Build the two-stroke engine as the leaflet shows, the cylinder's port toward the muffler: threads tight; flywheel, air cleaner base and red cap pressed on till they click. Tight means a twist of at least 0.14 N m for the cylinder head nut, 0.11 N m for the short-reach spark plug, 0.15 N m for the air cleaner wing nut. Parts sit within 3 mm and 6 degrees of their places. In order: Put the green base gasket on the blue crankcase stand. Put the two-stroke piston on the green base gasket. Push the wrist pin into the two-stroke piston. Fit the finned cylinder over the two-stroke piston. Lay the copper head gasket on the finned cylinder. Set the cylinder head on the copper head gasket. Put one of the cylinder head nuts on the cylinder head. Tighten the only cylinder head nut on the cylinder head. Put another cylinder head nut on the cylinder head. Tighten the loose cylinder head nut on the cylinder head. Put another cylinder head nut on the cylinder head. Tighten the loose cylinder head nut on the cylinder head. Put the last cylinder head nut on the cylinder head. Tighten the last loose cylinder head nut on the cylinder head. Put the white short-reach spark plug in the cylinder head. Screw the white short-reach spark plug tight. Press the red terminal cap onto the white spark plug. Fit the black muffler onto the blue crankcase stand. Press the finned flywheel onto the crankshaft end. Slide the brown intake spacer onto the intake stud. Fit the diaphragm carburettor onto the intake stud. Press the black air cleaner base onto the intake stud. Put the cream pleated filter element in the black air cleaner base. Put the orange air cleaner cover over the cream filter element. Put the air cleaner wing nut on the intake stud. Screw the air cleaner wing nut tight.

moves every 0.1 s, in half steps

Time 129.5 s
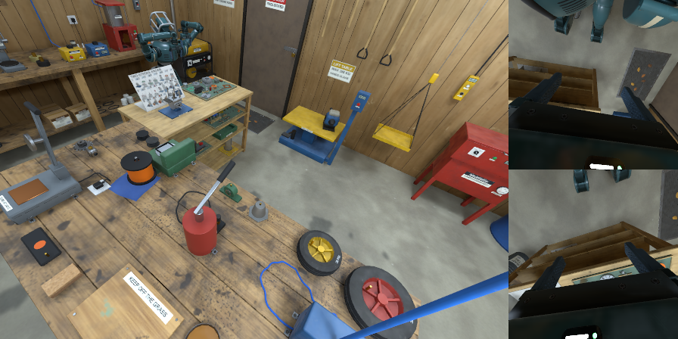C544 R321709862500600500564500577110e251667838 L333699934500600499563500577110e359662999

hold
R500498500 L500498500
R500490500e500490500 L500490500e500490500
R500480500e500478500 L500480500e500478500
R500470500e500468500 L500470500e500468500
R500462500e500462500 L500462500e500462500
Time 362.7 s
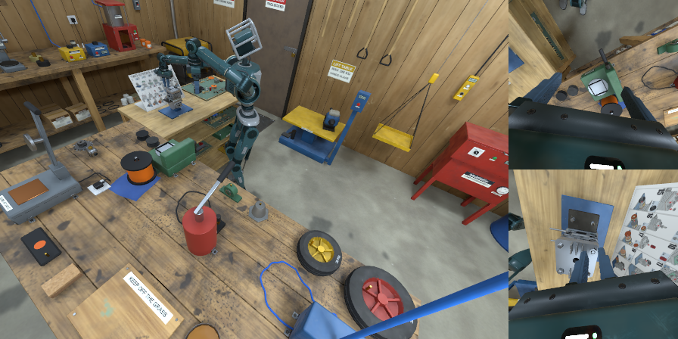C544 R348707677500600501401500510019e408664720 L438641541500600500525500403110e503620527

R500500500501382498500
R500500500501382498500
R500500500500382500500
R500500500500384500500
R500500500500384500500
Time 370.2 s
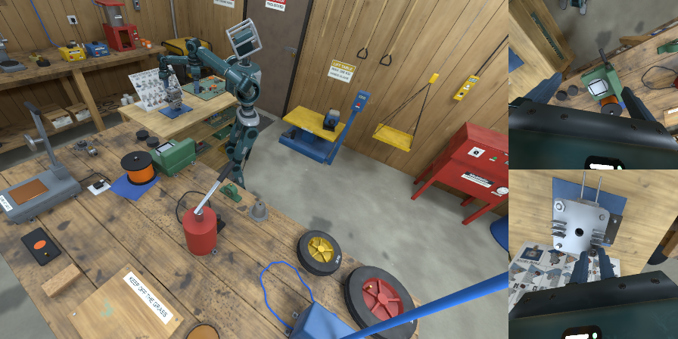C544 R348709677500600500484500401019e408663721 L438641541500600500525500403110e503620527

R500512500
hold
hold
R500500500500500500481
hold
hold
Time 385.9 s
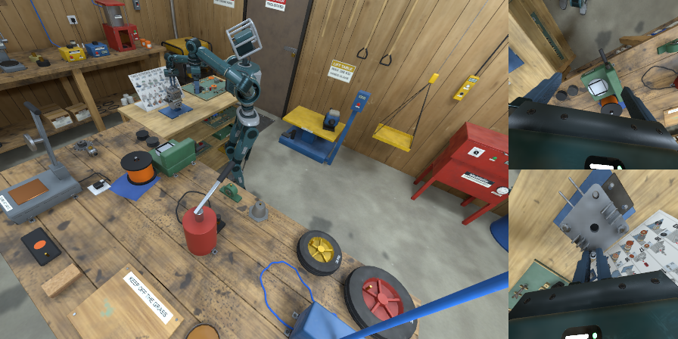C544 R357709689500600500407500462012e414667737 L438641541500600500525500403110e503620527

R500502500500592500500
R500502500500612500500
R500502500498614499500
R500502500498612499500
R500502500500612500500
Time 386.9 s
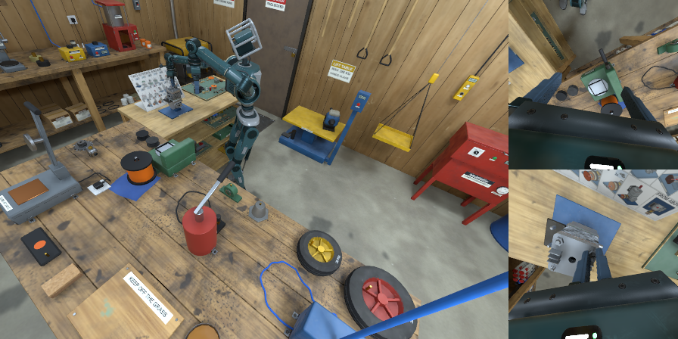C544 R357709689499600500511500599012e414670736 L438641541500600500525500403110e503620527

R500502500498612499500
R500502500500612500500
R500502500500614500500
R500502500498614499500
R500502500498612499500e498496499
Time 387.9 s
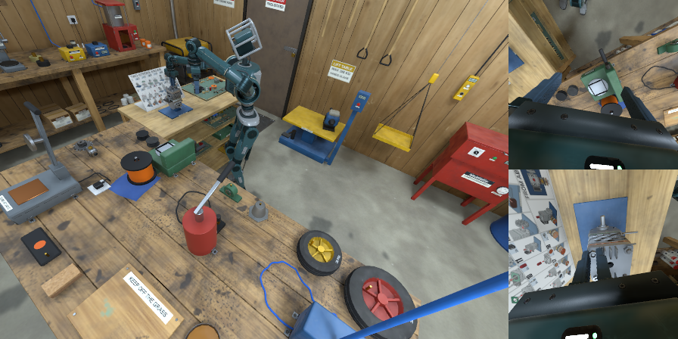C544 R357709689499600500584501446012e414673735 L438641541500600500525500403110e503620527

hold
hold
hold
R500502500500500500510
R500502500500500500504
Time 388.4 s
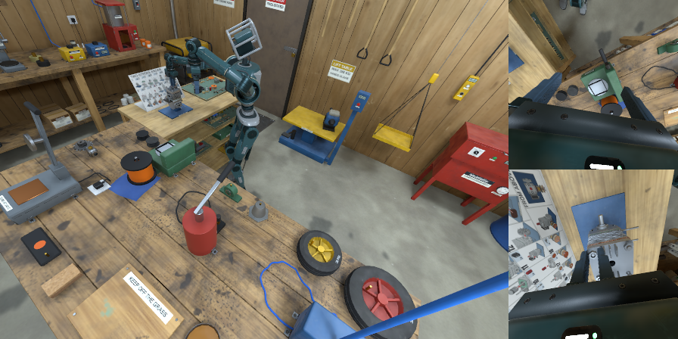C544 R357710689499600501581501442021e414673735 L438641541500600500525500403110e503620527

R500496500
R503486497
R500480500498474499500
R500488500498428499500
R502496501500394500503
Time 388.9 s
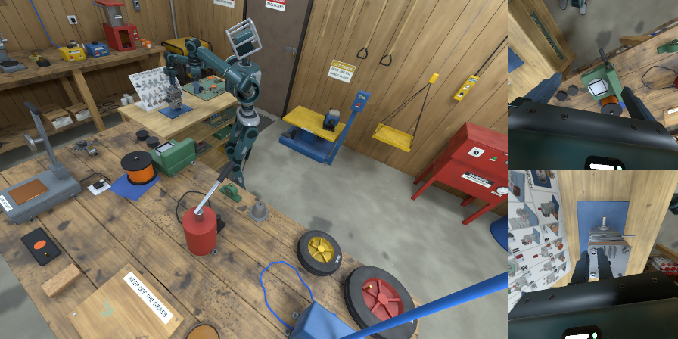C544 R357707689499600500596500473015e413672735 L438641541500600500525500403110e503620527

R502500501502382501500
R506500502503380499500
R502500501500382500500
R500500500500382500500
R498500499500382500500
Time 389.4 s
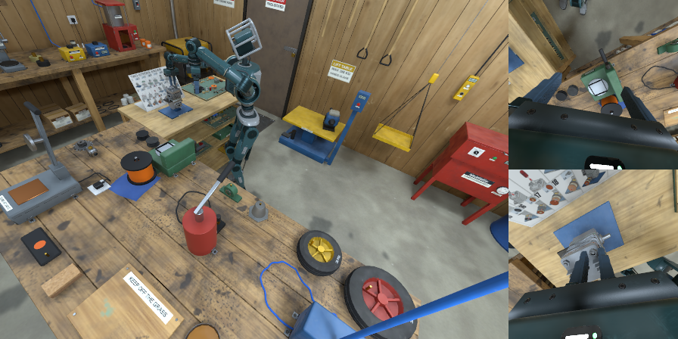C544 R357707689500600500568500573019e414670736 L438641541500600500525500403110e503620527

R500498500500382500500
R500500500500382500500
R500500500500382500500
R500500500500384500500
R500500500499384502500
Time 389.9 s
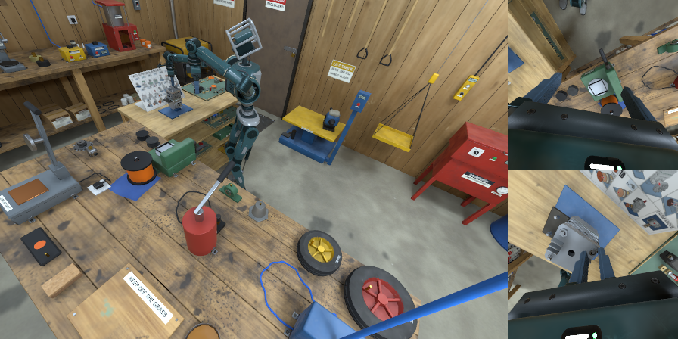C544 R357707689500600500467500594019e413668736 L438641541500600500525500403110e503620527

R500500500499382502500
R500500500500382500500
R500500500502382501500
R500500500500382500500
R500500500500382500500
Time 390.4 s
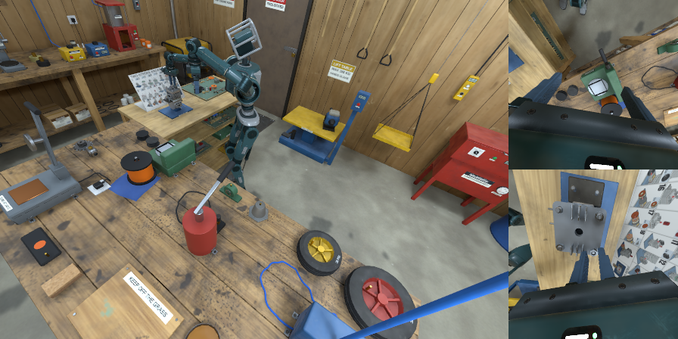C544 R357707689500600500401500514019e414666737 L438641541500600500525500403110e503620527

R499500502500384500500
R500500500500384500500
R500500500500382500500
R500500500500382500500
R500500500500382500500
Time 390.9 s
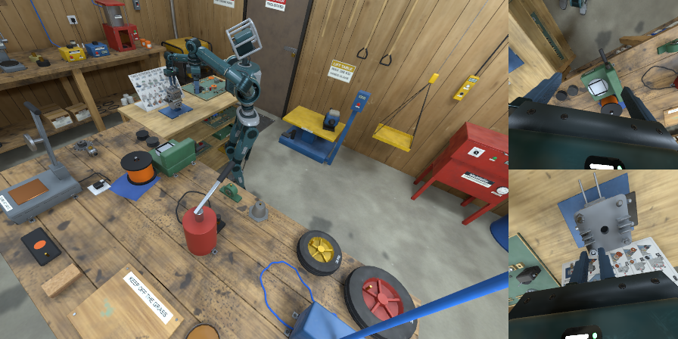C544 R357707689500600500442500419019e414665737 L438641541500600500525500403110e503620527

R500500500500382500500
R500504500500408500500
R500514500500454500500
R500516500
hold
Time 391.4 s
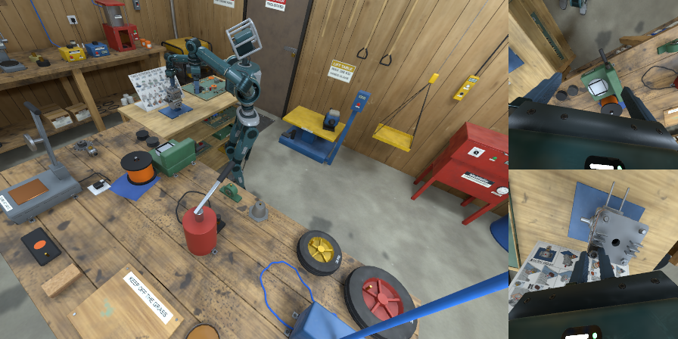C544 R357709689500600500491500400019e414665737 L438641541500600500525500403110e503620527

R500502500
hold
hold
R500500500500500500481
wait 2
R500500500
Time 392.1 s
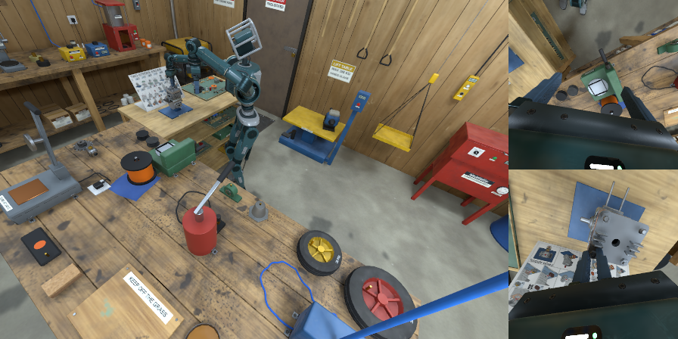C544 R357709689500600500491500400012e414665737 L438641541500600500525500403110e503620527

R500500500500526500500
R500500500500572500500
R500500500500606500500
R500500500500616500500
R500500500500618500500
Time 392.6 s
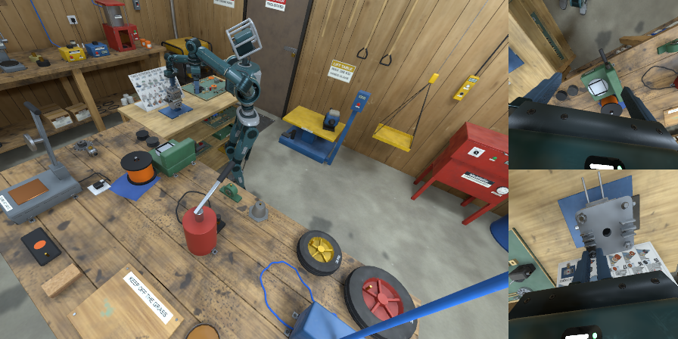C544 R357709689500600500431500428012e414666737 L438641541500600500525500403110e503620527

R500500500500618500500
R500500500500618500500
R500500500500616500500
R500500500500616500500
R500500500500618500500
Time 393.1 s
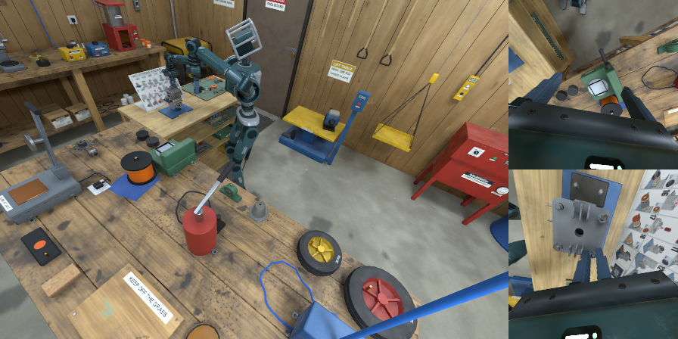C544 R357710689500600500404500528012e414667737 L438641541500600500525500403110e503620527

R500500500500618500500
R500500500500618500500
R500500500500618500500
R500500500500618500500
R500500500500618500500
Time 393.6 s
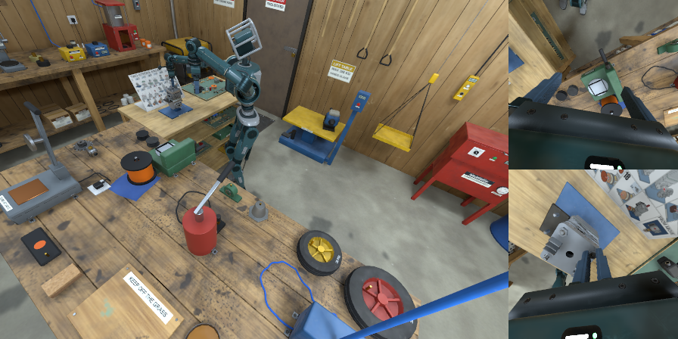C544 R357710689500600500481500598012e414669736 L438641541500600500525500403110e503620527

R500500500500616500500
R500500500500618500500
R500500500500618500500
R500502500500618500500
R500502500500616500500
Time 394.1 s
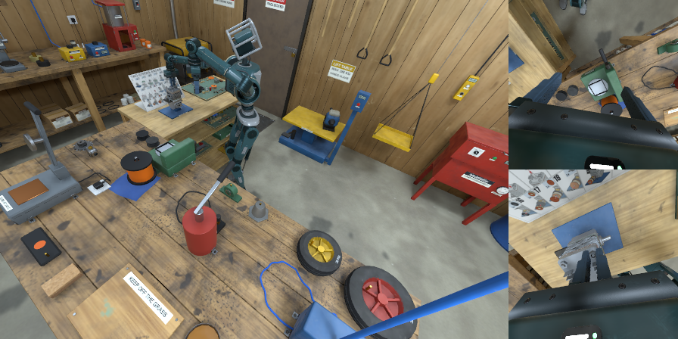C544 R357710689500600500578500562012e414671736 L438641541500600500525500403110e503620527

R500502500498616499500
R500502500498618499500
R500502500500618500500
R500502500500618500500
R500500500500592500500
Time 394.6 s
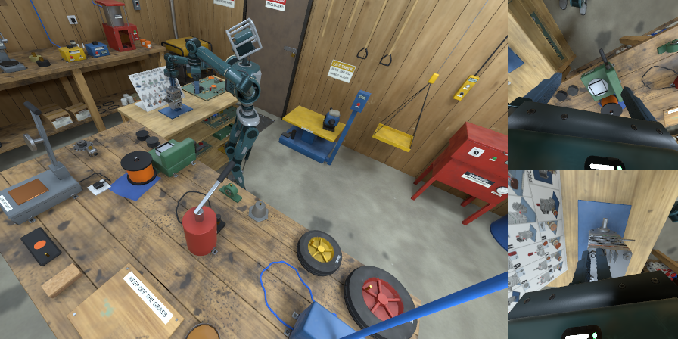C544 R357710689500600500592500460012e414673735 L438641541500600500525500403110e503620527

R500500500500546500500
hold
hold
R500500500500500500510
R500500500500500500504
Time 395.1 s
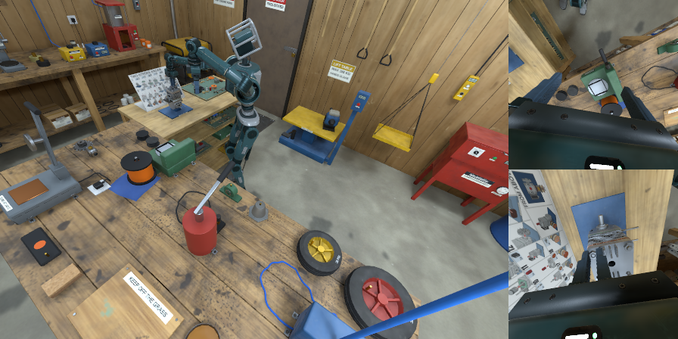C544 R357710689500600500582500442014e414674735 L438641541500600500525500403110e503620527

hold
R501490498
R500482500500492500500
R500484500500452500500
R500494500500408500503
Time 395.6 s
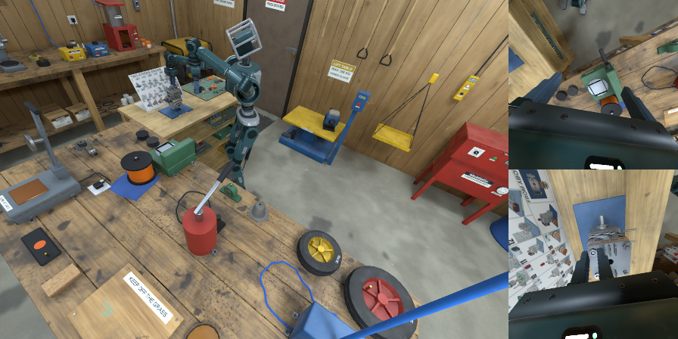C544 R357707689499600500589501454016e413672735 L438641541500600500525500403110e503620527

R502500501500386500500
R506500502501382498500
R508498502503382499500
R504500501502380501500
R500502500500380500500
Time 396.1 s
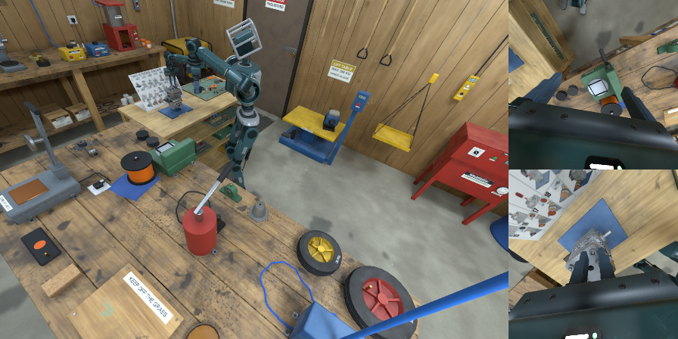C544 R357707689500600500583500556019e414670736 L438641541500600500525500403110e503620527

R498500499500382500500
R500500500500384500500
R500500500500384500500
R500500500502382501500
R500500500502382501500
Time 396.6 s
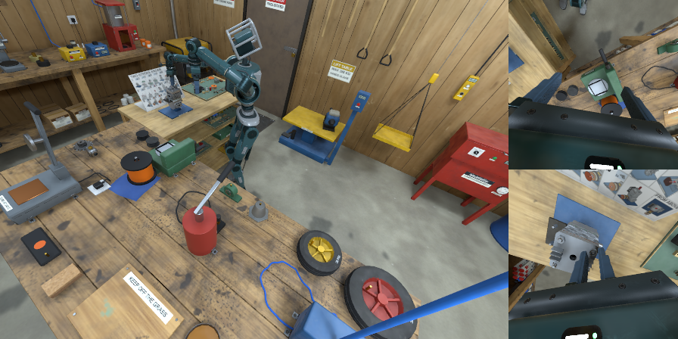C544 R357707689500600500488500599019e413668736 L438641541500600500525500403110e503620527

R502500501500382500500
R502500501500382500500
R500500500500382500500
R500500500500382500500
R500500500500382500500
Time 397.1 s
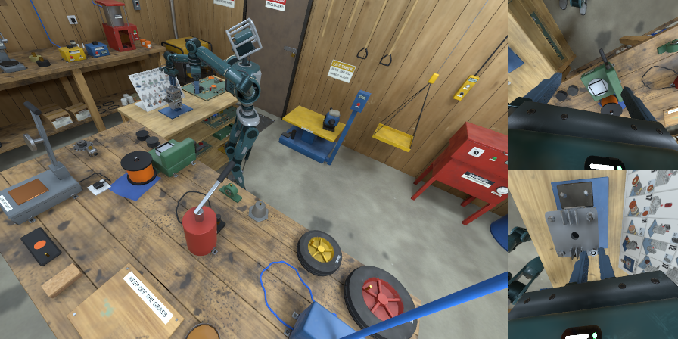C544 R357707689500600500406500535019e413667737 L438641541500600500525500403110e503620527

R500500500500382500500
R500500500500384500500
R500500500500382500500
R500500500500382500500
R500500500500382500500
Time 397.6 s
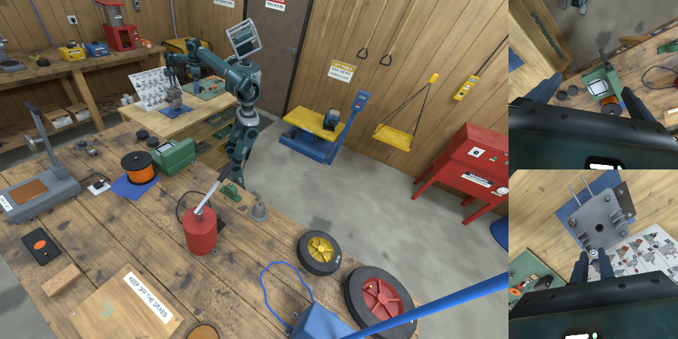C544 R357707689500600500426500433019e414665737 L438641541500600500525500403110e503620527

R500500500499382502500
R500502500499392502500
R500510500502432501500
R500518500502474501500
R498514499
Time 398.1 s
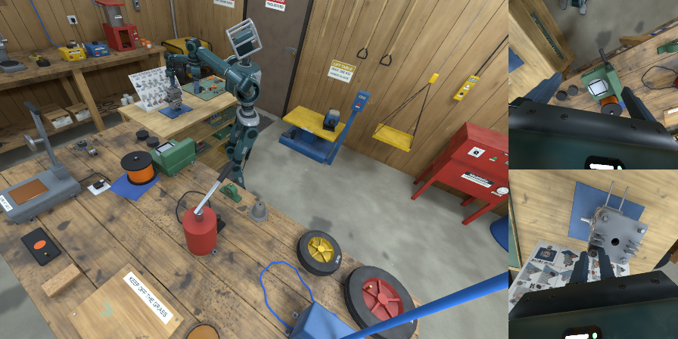C544 R357709689499600500491500400019e414665738 L438641541500600500525500403110e503620527

R500506500
hold
hold
R500500500500500500481
hold
